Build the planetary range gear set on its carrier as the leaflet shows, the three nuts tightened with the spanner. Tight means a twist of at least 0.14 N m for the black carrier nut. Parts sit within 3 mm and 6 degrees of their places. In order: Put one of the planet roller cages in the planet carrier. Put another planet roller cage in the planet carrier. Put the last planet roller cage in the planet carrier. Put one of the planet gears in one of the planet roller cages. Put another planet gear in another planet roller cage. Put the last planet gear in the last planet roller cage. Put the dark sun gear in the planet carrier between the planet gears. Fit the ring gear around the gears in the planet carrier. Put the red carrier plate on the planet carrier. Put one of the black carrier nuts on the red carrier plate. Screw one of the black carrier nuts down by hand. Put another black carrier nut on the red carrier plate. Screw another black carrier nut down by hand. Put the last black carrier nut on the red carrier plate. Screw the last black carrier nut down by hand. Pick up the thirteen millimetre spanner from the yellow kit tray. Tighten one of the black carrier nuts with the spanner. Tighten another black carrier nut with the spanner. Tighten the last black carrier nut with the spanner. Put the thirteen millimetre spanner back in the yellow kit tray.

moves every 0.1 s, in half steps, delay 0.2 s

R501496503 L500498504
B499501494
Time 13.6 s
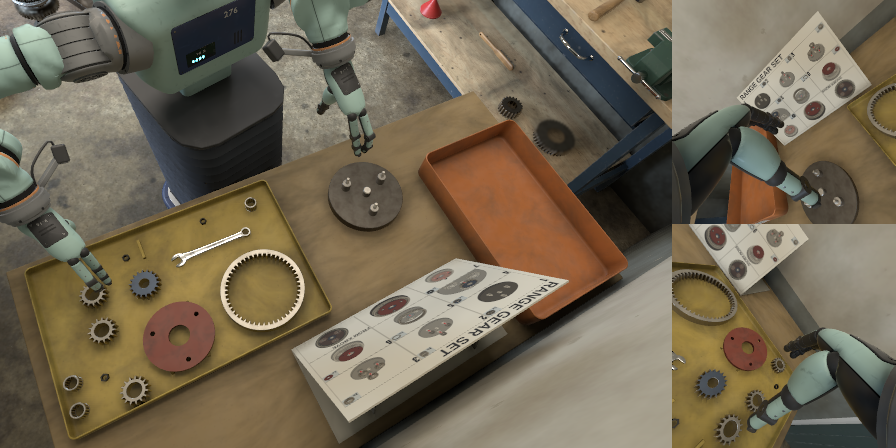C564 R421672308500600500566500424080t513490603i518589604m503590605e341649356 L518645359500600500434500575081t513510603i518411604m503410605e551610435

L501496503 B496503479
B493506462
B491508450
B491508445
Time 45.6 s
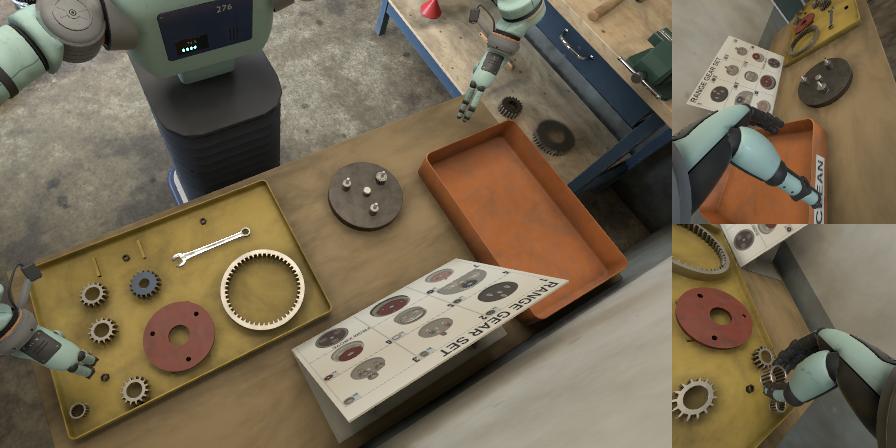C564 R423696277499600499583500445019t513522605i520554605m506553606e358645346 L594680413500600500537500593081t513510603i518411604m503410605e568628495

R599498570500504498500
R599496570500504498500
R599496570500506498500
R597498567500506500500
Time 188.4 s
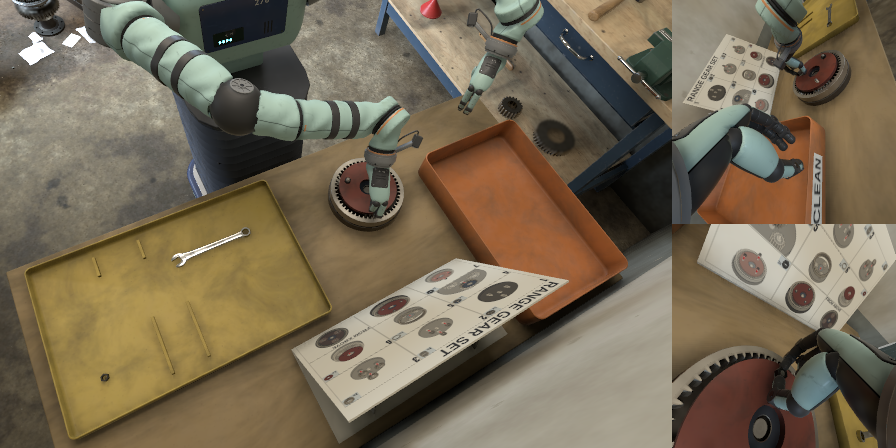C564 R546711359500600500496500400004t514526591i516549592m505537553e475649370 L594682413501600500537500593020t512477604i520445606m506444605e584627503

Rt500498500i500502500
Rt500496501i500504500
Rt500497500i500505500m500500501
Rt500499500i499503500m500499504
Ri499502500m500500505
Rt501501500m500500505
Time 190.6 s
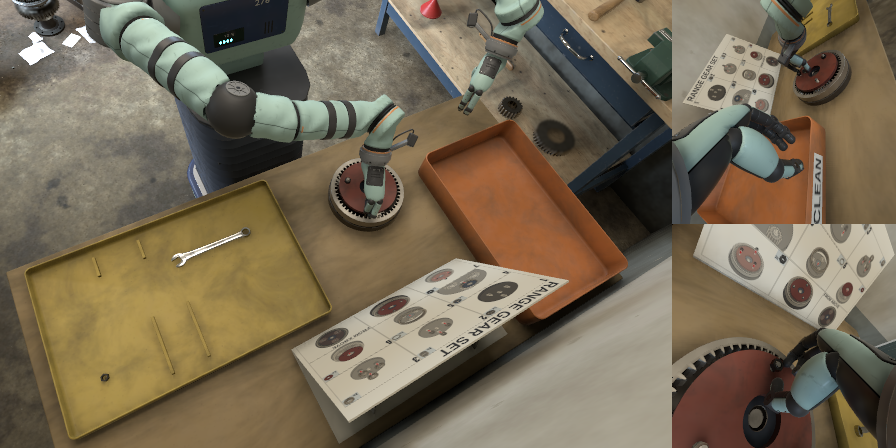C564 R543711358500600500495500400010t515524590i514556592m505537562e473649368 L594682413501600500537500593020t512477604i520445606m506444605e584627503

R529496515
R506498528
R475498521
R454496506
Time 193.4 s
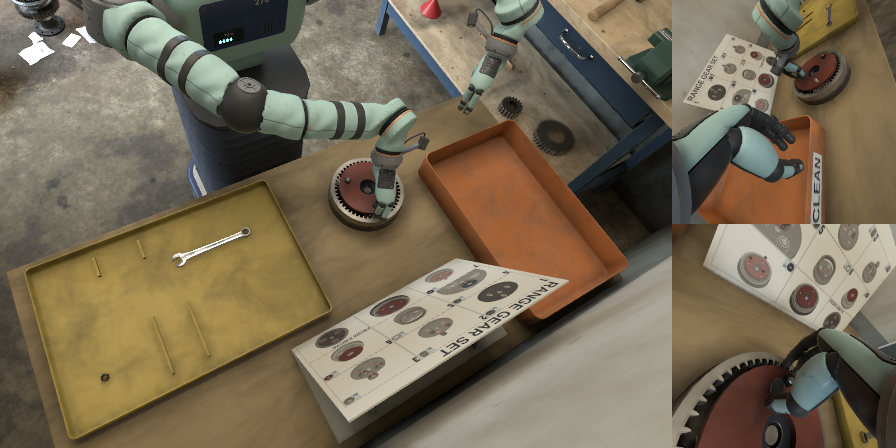C564 R549712361499600500495500400010t514523590i514556591m505537562e477652374 L595683413501600500537500593020t512477604i520445606m506444605e584627503

R464498488
R485498476t500499500
R517498479
R538498494
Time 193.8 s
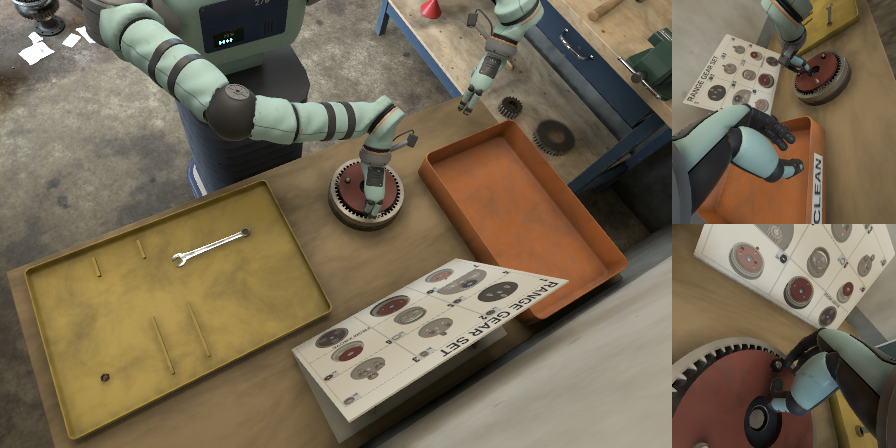C564 R543712358500600500495500400009t515524591i514555592m505537562e473650368 L594682413501600500537500593020t512477604i520445606m506444605e584627503

R529498515t501501500
R508498528t502502499
R476496523
R455498508e475482468
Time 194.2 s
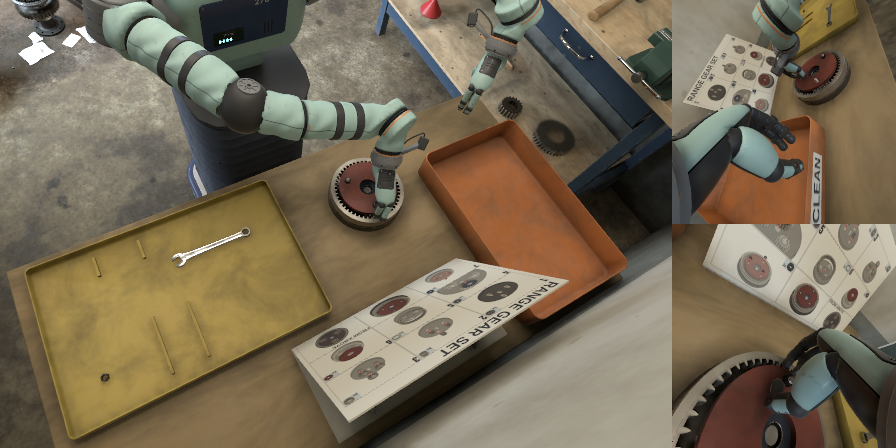C564 R549712361499600500495500400010t514523590i514556591m505537562e477652374 L595683413501600500537500593020t512477604i520445606m506444605e584627503

R462498487
R483498474
R517496479t499500500
R540498495
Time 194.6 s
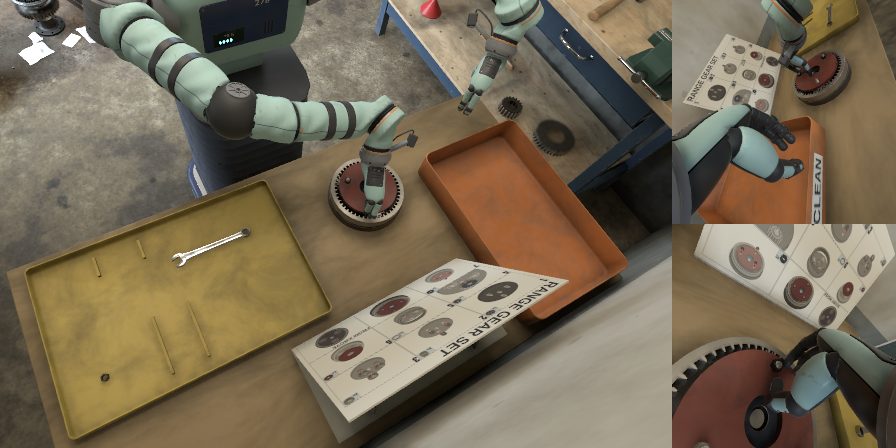C564 R543712358500600500495500400009t515524590i514555591m505537562e473649368 L594682413501600500537500593020t512477604i520445606m506444605e584627503

R529498515t501501500
R506498528
R476496523
R456496515
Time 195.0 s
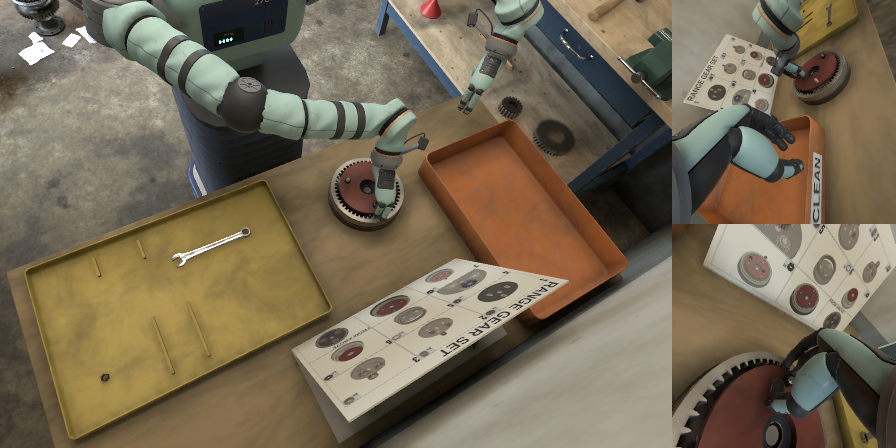C564 R549712360499600500495500400012t514524590i514559593m505537562e477651374 L595683413500600500537500593020t512477604i520445606m506444605e584627503

R471496502i500495497
R499498494t500503499i501491496m500500499
R507498495t500507498i501489496m500500497
R504498501t501507497i502490496
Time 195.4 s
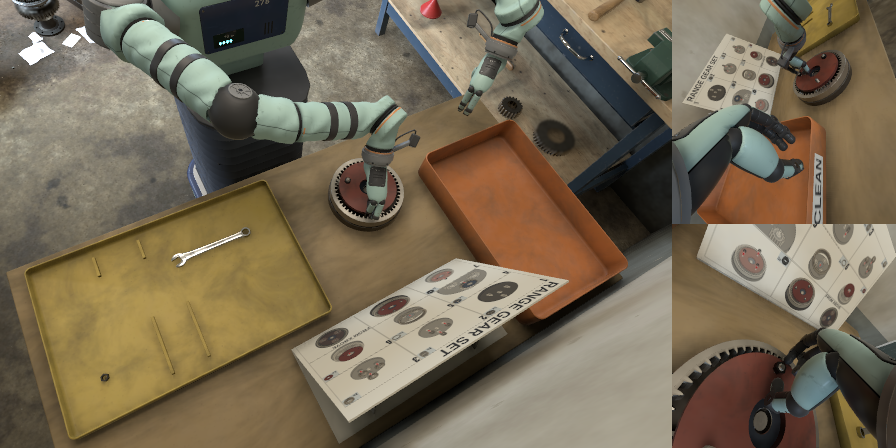C564 R545712360500600500495500400012t514524590i514560592m505537562e474650370 L594682413501600500537500593020t512477604i520445606m506444605e584627503

Ri501495498m500500497
Rt500502500i500498500m500500497
R494496499t500499501i499502501
R485496493m500500497
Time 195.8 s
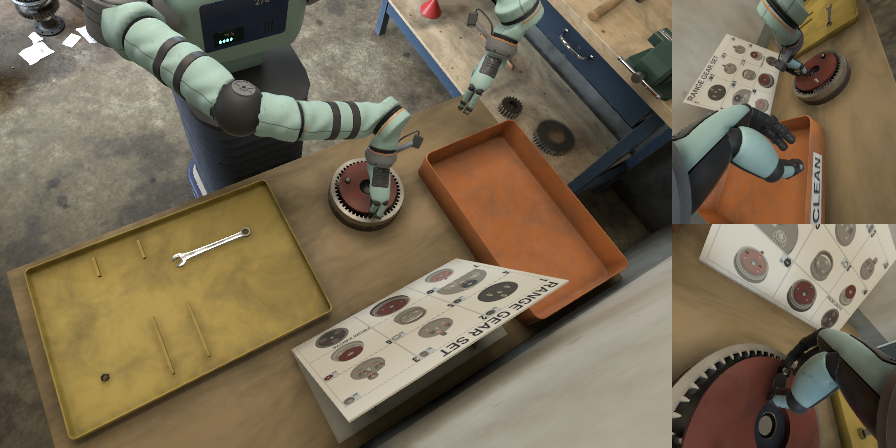C564 R546712360499600500495500400003t515529589i515553589m505537558e475651371 L595682413501600500537500593020t512477604i520445606m506444605e584627503

R481496485t500498500
R505496487t500497501i500501501m500500505
R530498494t500497501m500500505
R528498512m500500505
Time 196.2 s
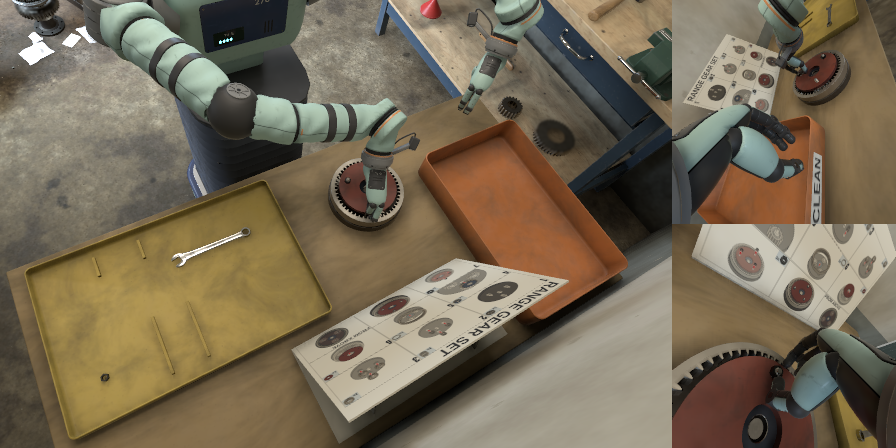C564 R545712358499600500495500400009t513524591i515555591m505536557e474651370 L594682413501600500537500593020t512477604i520445606m506444605e584627503

R510498529t502500499m500500503
R478498526
R455496508
R462496487
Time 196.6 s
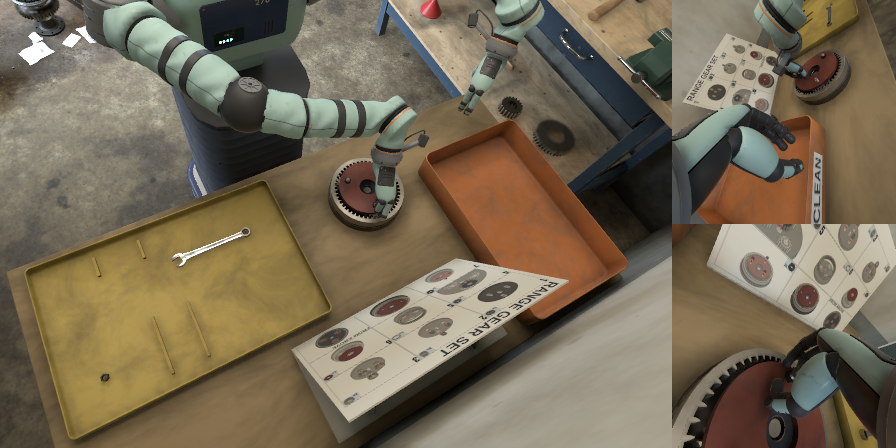C564 R548712362499600500495500400010t515523590i515556591m505536562e476651372 L595683413500600500537500593020t512477604i520445606m506444605e584627503

R483498474
R517498477
R540498495
R531496515t501501500
